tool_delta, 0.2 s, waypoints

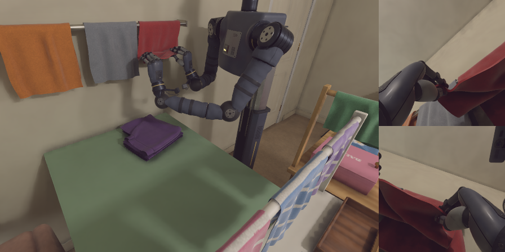R -84 213 1108, -82 -41 41, 32 -91 -26, 0, tips 16 38 125, 22 51 126, 2 47 125, -12 47 122, -28 49 110. L -185 212 956, -60 -41 68, -33 91 26, 0, tips 13 -42 125, 22 -53 126, 1 -50 127, -12 -47 122, -28 -49 109. Base. Camera 1441, 1 53 85, 100 -3 0

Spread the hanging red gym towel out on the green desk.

R498519509t504539478i497476488m503490494r500500500l500500500 L499482508500500500500t507459478i497523489m504514492r500499500l500500500 B500500500
